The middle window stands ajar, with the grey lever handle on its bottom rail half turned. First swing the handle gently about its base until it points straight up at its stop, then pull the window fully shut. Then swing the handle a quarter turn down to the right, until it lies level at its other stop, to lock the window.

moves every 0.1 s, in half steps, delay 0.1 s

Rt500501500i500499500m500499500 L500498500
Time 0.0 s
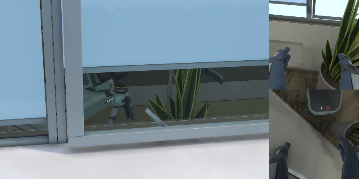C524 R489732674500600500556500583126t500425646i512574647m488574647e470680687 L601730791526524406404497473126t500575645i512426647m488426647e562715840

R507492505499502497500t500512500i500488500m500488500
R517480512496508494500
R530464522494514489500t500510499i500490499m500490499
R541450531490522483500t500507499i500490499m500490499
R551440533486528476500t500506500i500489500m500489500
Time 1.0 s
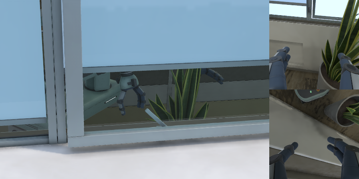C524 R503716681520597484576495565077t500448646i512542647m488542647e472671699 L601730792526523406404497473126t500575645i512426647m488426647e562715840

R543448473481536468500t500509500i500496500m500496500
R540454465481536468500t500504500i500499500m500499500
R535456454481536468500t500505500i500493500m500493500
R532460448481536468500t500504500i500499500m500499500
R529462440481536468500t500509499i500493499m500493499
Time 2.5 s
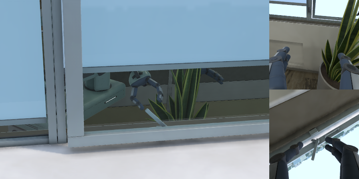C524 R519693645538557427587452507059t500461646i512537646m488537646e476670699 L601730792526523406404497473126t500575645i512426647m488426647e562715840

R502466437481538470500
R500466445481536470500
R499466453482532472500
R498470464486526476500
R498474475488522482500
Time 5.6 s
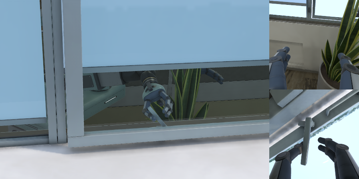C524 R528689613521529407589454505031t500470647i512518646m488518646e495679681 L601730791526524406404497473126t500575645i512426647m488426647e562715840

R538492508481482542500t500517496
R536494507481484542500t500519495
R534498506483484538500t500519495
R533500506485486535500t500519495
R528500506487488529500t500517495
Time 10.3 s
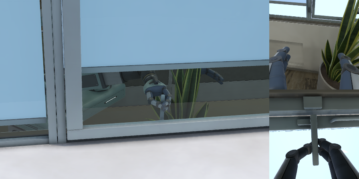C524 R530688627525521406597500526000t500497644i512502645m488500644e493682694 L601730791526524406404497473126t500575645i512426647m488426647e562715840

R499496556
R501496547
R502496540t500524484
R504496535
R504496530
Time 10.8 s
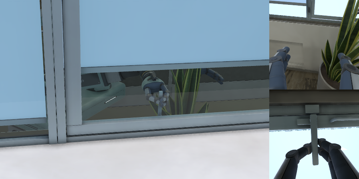C524 R528687634526521406597500526000t500497644i512502645m488500644e491682700 L601730791526524406404497473126t500575645i512426647m488426647e562715840

hold
hold
R497498527503502493500
R489500524506504487500
R479502519511506476500
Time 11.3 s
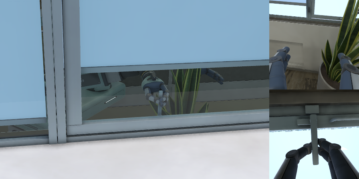C524 R528687634525521406597499526000t500497644i512503646m488500644e491682700 L601730791526524406404497473126t500575645i512426647m488426647e562715840

R465504515513510471500
R454508510518512464500 L498498504
R445512506520514461500i500478488m500481490
R442516503520516459500
R445518502519516458500
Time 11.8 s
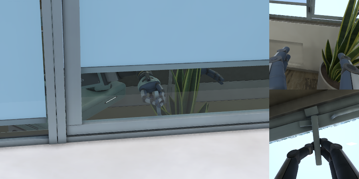C524 R523689633524525406595475517000t500500643i512508647m488503645e487682699 L601731791526524406404497473126t500575645i512426647m488426647e562715840

R450520504519518458500
R458520506519516458500
R464520506519518458500t500519487
R468522508519518458500
R471524507519518458500
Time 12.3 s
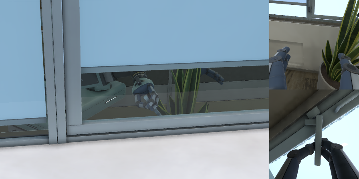C524 R517692632520530407585447501000t500502642i512509647m488503645e483682698 L601731791525524406404497473126t500575645i512426647m488426647e562715840

R473524508517518457500
R475526507515518456500
R475528507513520456500
R478530506513520456500
R480532506512522457500
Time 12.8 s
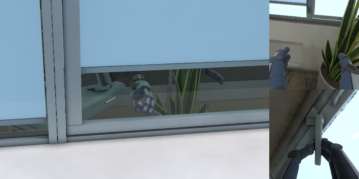C524 R514697632518534408564425484000t500503642i512508647m488504645e481684697 L601731791525524406404497473126t500575645i512426647m488426647e562715840

R484534506512522457500
R486536507510522457500
R490536507510522457500
R492536508510522457500
R496536509509520460500
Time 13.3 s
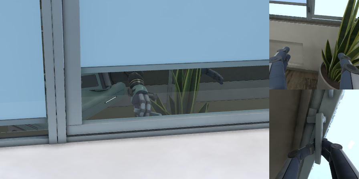C524 R512703632514537408537412470000t500503641i512507646m488504646e481687697 L601730791526524406404497473126t500575645i512426647m488426647e562715840

R498532510507518464500
R499528508507516470500
R500524509505512474500
R500520509504510480500
R500516509502506486500
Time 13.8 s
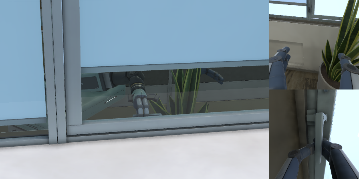C524 R512707632512539409512408462000t500504641i512506646m488505646e482690697 L601730791526524406404497473126t500575645i512426647m488426647e562715840

hold
hold
hold
R498512510500502500500
hold
hold
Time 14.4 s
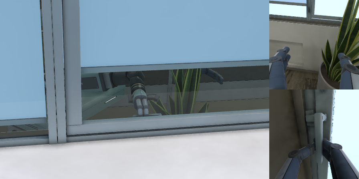C524 R512708632512539409507408461000t500505641i512506646m488506646e482690697 L601730791526523406404497473126t500575645i512426647m488426647e562715840

hold
R498498505t500508495i500488495m500488495
R499484502t500499500i500499500m500499500
R498476499t500498500i500502500m500501500
R499474497t500497500i500504500m500504500
R499480497t500488501i500510500m500511500
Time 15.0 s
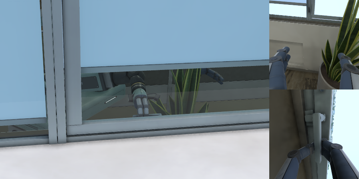C524 R512706632511540409507408460000t500501642i512507647m488506646e483689697 L601730791526524406404497473126t500575645i512426647m488426647e562715840

R498484499t500475501i500516500m500520501
R499488508503500499500t500468499i500522500m500522500
R497488521508500501500t500472499
R495482535516500503500t500488501m500509500
R493474550522500505500t500499501
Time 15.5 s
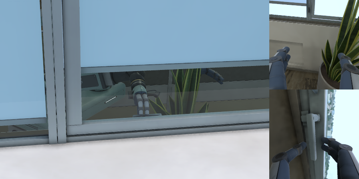C524 R512703633512540409507409460045t500466644i512529647m488529647e483686697 L601730791526523406404497473126t500575645i512426647m488426647e562715840

R490466561528500506500
R492460568531500505500t500502501
R491456570534500506500
R492454568534500506500
R492456562534500506500
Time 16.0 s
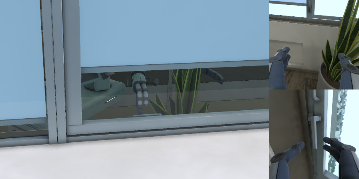C524 R510697645510556418510417445050t500465646i512533647m488532647e483674702 L601730791526523406404497473126t500575645i512426647m488426647e562715840

R492460553531500505500
R493468541524500504500
R496476529518500504500
R497484516
hold
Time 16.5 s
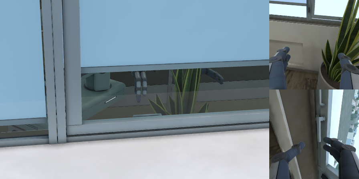C524 R509690656508571431513430430050t500465646i512533647m488532647e484660704 L601730791526523406404497473126t500575645i512426647m488426647e562715840

hold
hold
hold
hold
hold
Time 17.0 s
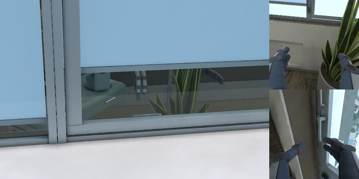C524 R509689657508573432513432428050t500465646i512533647m488532647e484658704 L601730791526523406404497473126t500575645i512426647m488426647e562715840

hold
hold
hold
hold
hold
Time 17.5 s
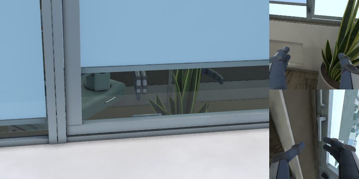C524 R509689657508573432513432428050t500465646i512533647m488532647e484658704 L601730792526523406404497473126t500575645i512426647m488426647e562715840

done
